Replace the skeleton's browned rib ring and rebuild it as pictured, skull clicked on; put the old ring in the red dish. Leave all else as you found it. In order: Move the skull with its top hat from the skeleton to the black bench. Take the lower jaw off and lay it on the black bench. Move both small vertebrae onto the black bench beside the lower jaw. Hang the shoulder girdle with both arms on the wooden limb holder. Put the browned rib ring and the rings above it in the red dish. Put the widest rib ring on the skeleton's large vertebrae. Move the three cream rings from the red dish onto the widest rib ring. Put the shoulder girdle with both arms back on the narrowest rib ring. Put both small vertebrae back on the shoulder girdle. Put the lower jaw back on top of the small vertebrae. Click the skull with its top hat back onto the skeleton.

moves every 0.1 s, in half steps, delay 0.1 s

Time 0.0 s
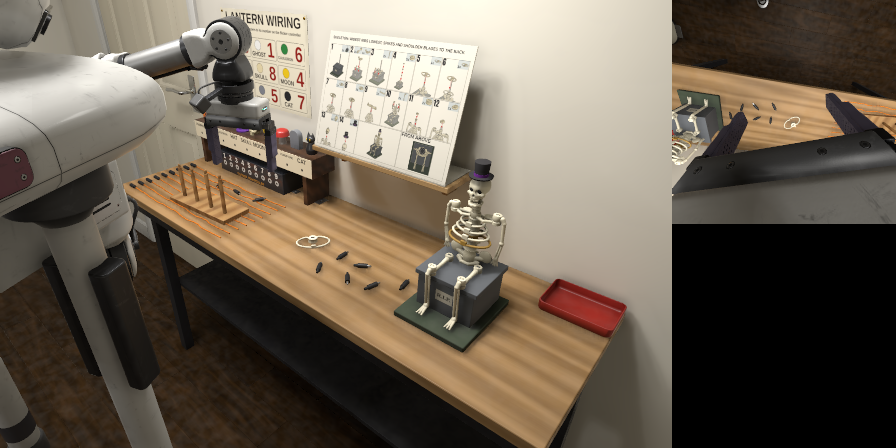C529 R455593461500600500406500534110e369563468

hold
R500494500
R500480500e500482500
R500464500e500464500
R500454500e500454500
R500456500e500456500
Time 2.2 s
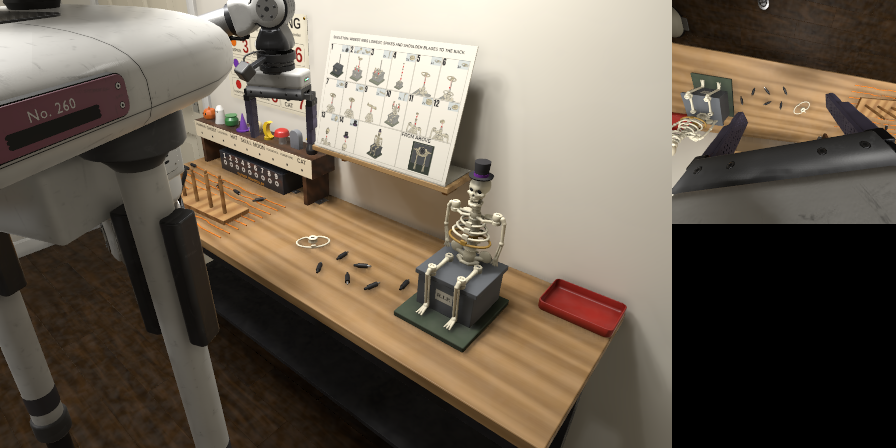C529 R474581467499600500406500534110e388551474

hold
hold
hold
hold
R511502496500498500460
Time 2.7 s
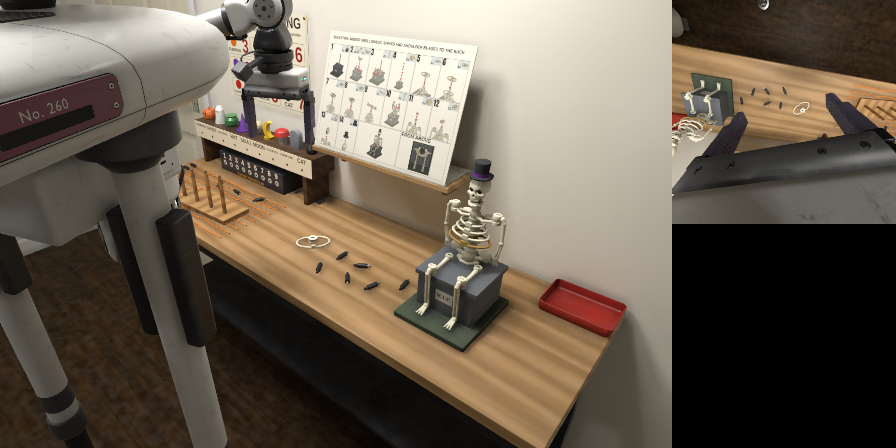C529 R473581467500600500406500534110e387551474

R529506493497494500460
R553512486493482502460
R568514480487466503460
R567514477483454502468e561498523
R563512479480444499500e553514527
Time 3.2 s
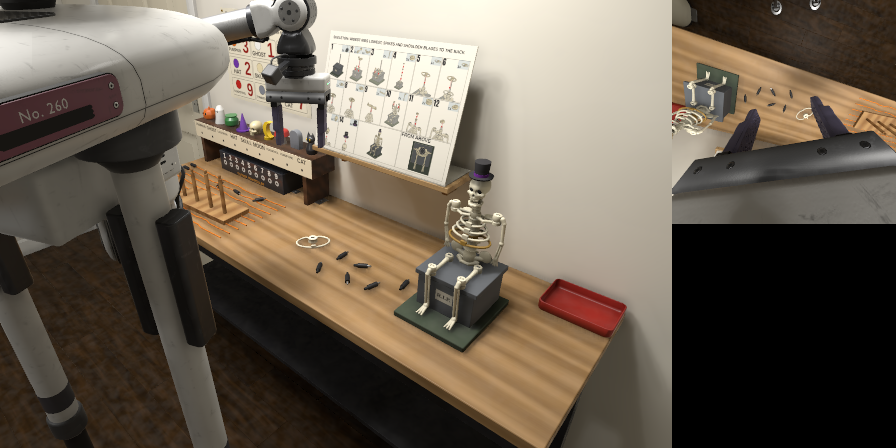C529 R485584463498600493401500517064e396547476

R558512483478440498500e543530530
R555512483477440497500e529522518
R554510482478442495500e519528518
R555508483481442492500e515530517
R557508484480440489500e507526513
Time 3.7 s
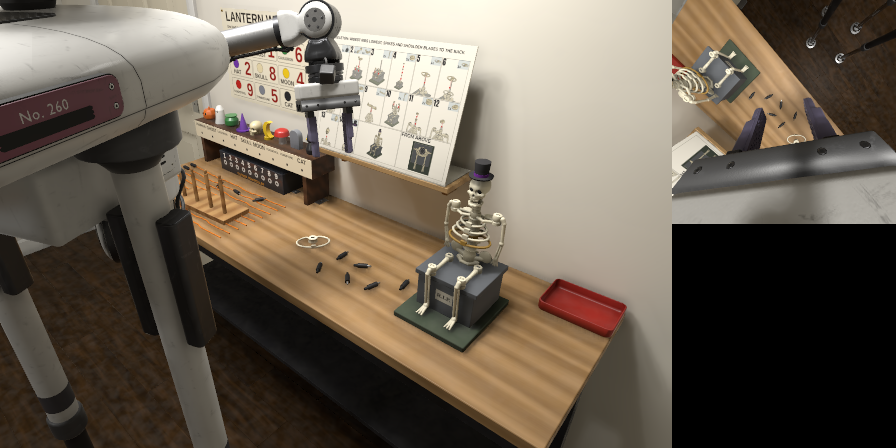C529 R500587458509597476407499464053e406552482

R558510485482440488500e503534515
R557508487484440485500e498528512
R558508488485440483500
R557508490487440481500
R557508490488440480500
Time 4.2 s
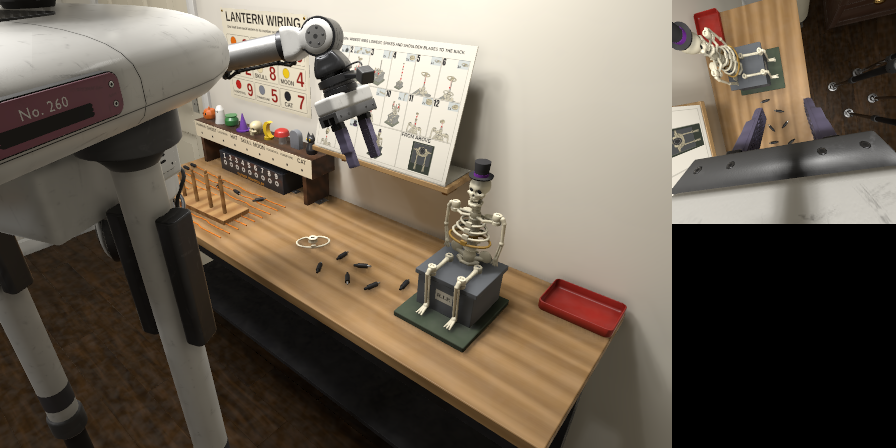C529 R515589454535590473440500420053e408558485

R558508493491440480500e495496496
R558508495492442478500e507508503
R558508495495442478500e515502504
R555506496498440477500e529498505
R554506497500440477500e547508512
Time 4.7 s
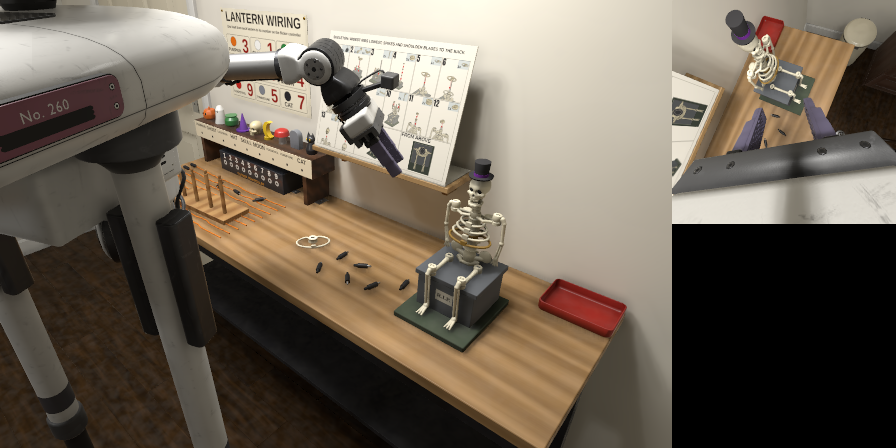C529 R530592452560579493489500401053e408557484

R552508499503440477500e567514516
R554508500505438478500e590510513
R552506499508438478500e609506506
R552506499512440479500e628510498
R555508498512440482500e639496481
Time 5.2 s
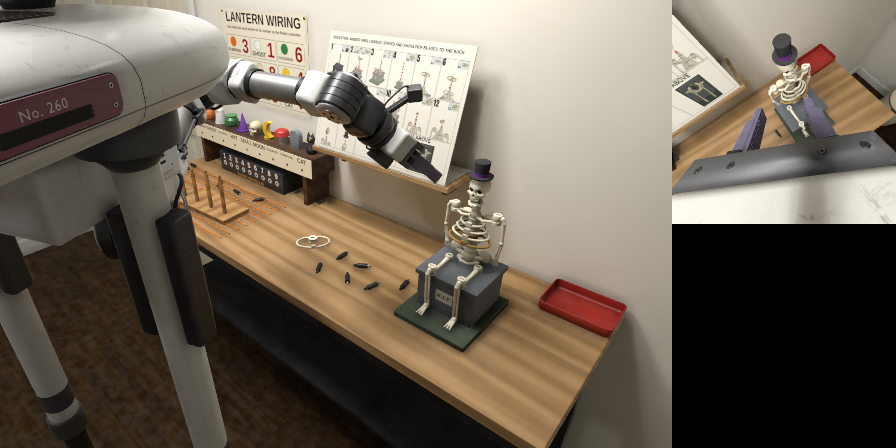C529 R544594451568566532543500410053e428559487

R563510495511446483500e640480464
R567508490513456487500e630478454
R554506490509472492500e594488460
R536506493505486497500
R517502498
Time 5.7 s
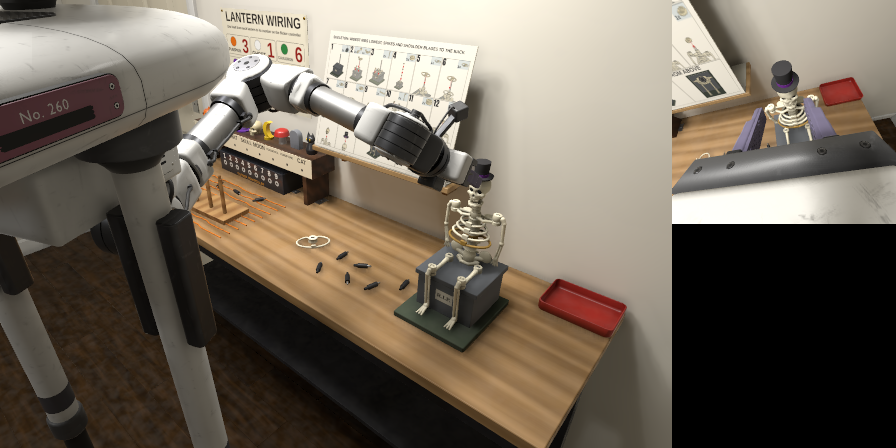C529 R560596449557555561573499432053e460557479

hold
hold
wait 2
R505506507
R513514513
R524524525
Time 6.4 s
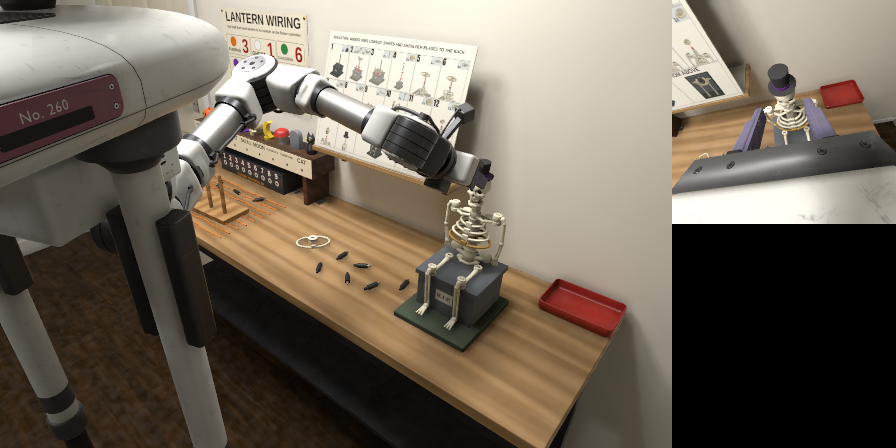C529 R561597450557554562574500432053e463557477

R532530534
R535534539
R532532536
R526526529
R518518519
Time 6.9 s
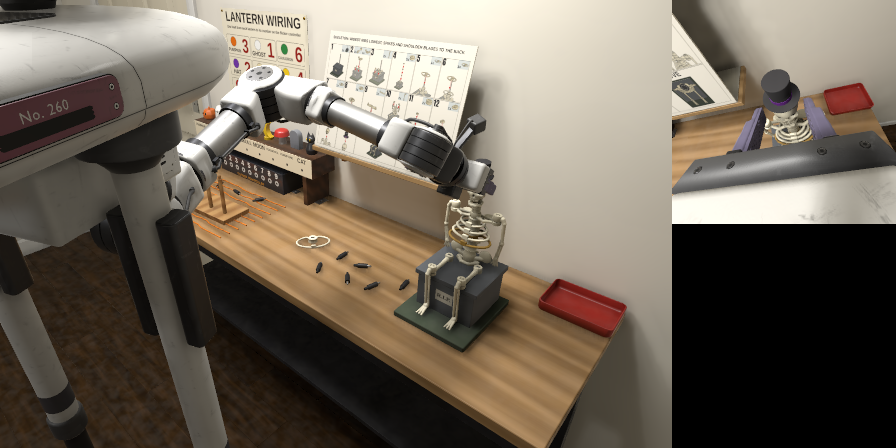C529 R570605459557554562574500432053e466563479

R508508509
hold
R500500500
R500500500500500500476
hold
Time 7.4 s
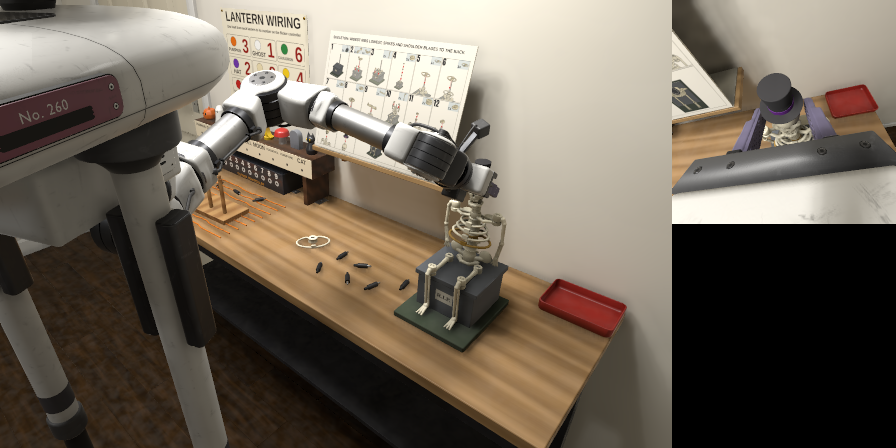C529 R572607461557554562574500432053e466564479

hold
hold
hold
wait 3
R500490500
R500476497
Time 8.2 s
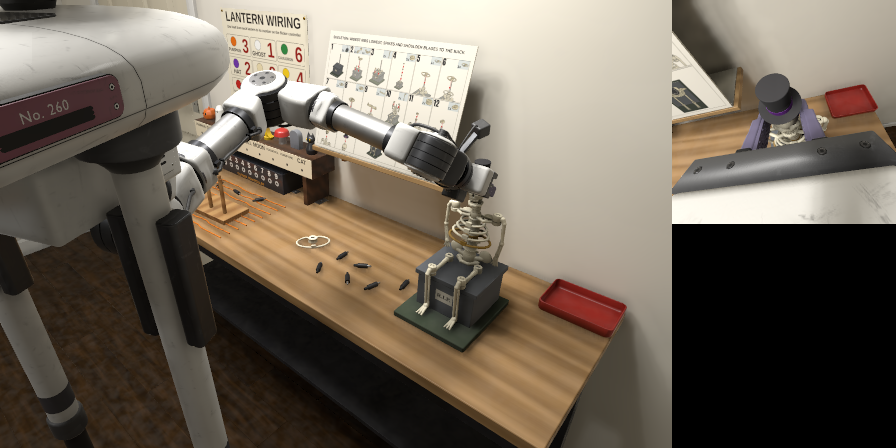C529 R572607460557554562573500432038e466564479

R495462493
R489454486
R476464473
R463480457500502500500
R444496445500506500500
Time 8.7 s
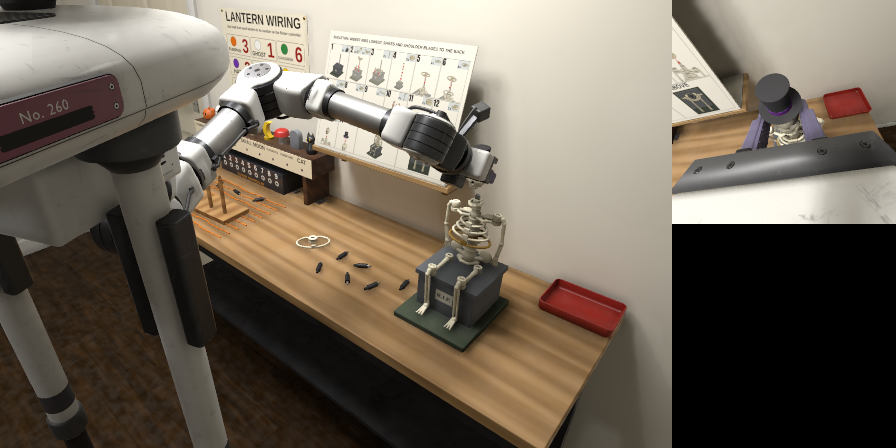C529 R569598457557554562573500432038e464560478

R431508439500508500500
R420524456500512500500e459494516
R415540480500514500500
R426554518499516502500
R440564549499518502500
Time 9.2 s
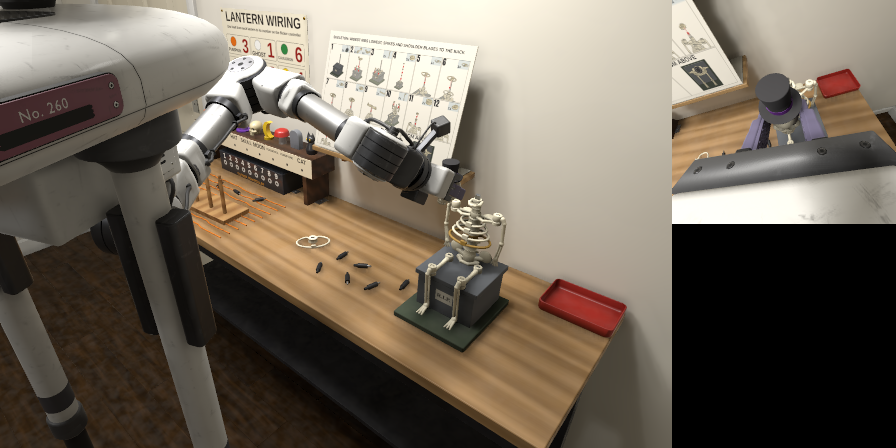C529 R551602446563554556567500426038e455558481

R452566569500518500500
R460564575500518500500
R468566577502518501500e387540516
R477568576500518500500e397540507
R487570577500518500500e413542502
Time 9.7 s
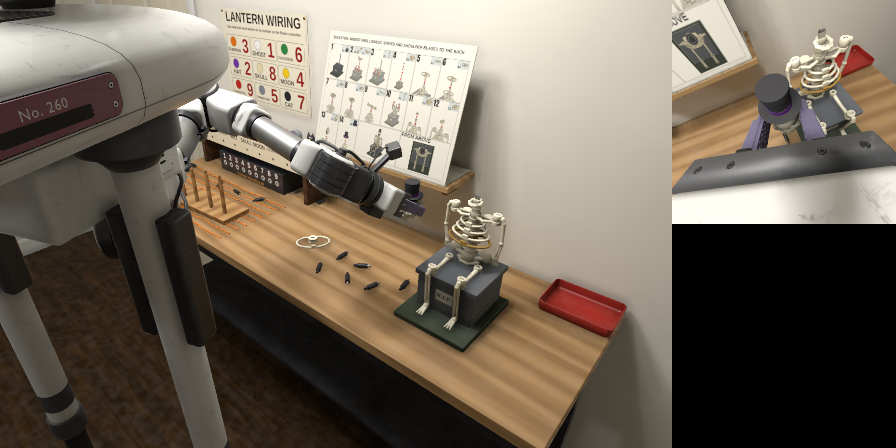C529 R538619462570554546554500416038e426569490

R498574576500516500500e438546501
R512576571500516500500e466546501
R526578567500518500500e485544503
R538576561500518500500e506540505
R547576559500516500500e518558507
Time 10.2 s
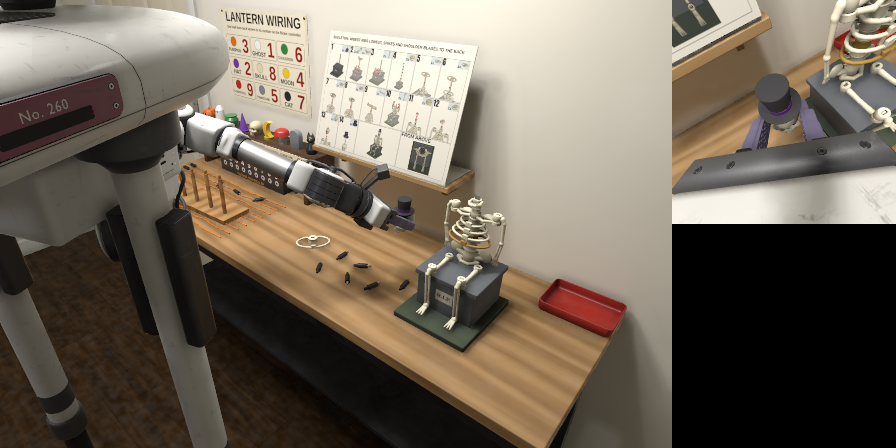C529 R540639481577554534540500408038e412581491

R552574557500512500500e525578505
R550572553500510500500e527582501
R542566544e528578497
R530558532e521574494
R518544519e512558492
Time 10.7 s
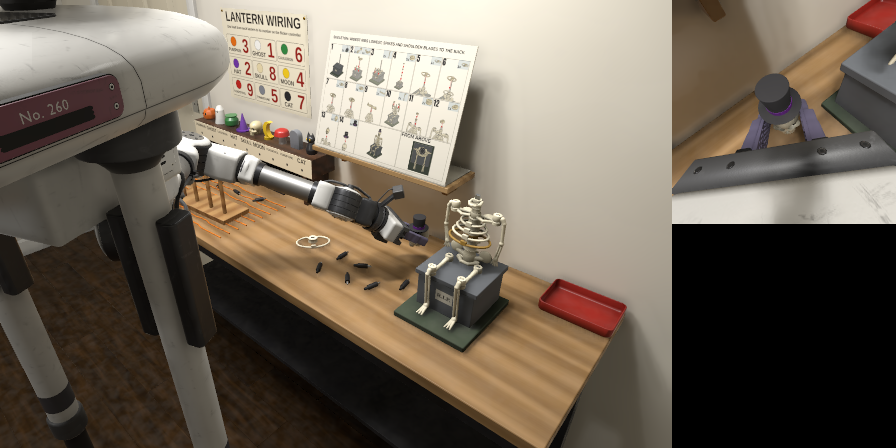C529 R552658495580555525529500404038e418599491

R508532506
R503516500
hold
hold
hold
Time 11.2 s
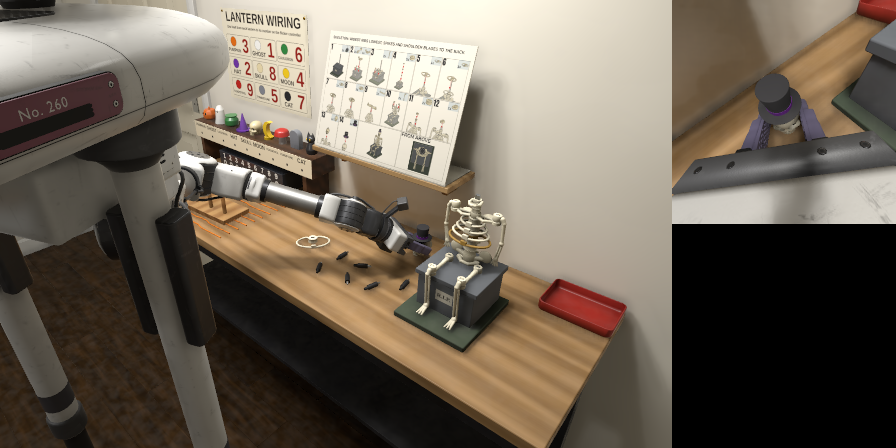C529 R554666498580555525530500405038e420608490

R502508501
R502520501e499526494
R500526500e495538491
R500522500e495536491
R500512500e497518495
Re500508497
